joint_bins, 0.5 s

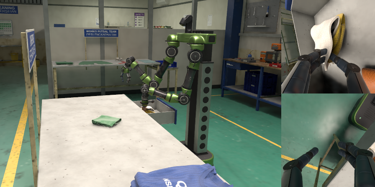R joints 30 20 119 -18 -102 -161, 484 -488 903, 1 0 -100, -53 85 0, 50, tips 0 -34 145, 12 33 146, -12 33 147. L joints -25 5 103 6 -107 -81, 420 -56 723, -22 -68 -70, 22 66 -72, 2, tips 0 10 146, 12 -9 147, -12 -9 147. Torso joints 488. Base. Camera 1231 2202 1441, -31 -92 -23, -95 32 1

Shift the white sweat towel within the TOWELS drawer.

128 128 128 128 128 128 102 128 128 128 128 128 128 128 128 128 123 134 122 128 128 133 0 128 128 128 128 128 128 128 128 128 128 128 128 128
